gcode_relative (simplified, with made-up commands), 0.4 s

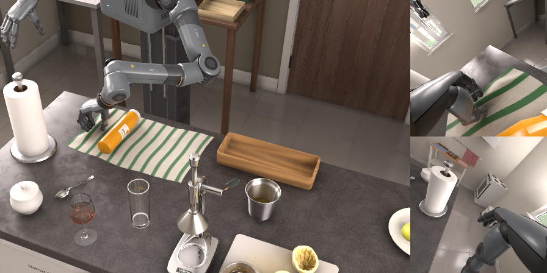R 546 -36 256, 0 0 -100, 99 -11 0, 96, tips 17 -13 122, 29 106 123, 6 107 125, -18 107 121. L 529 249 16, 0 0 -100, -25 97 0, 25, tips 17 -27 123, 25 -68 124, 6 -68 124, -14 -65 121. Camera 1460 1381 1149, -63 -45 -63, -61 79 3

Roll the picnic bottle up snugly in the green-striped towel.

T2 G91 G1 X-1.3 Y6.4 Z-0.5 A0.0 B0.0 C0.0 S13.2
T2 M100 (thumb) 0.0 -4.1 0.0
T2 M100 (index) -0.8 4.2 -0.1
T2 M100 (middle) 0.0 4.9 0.0
T2 M100 (ring) 0.5 6.3 0.0
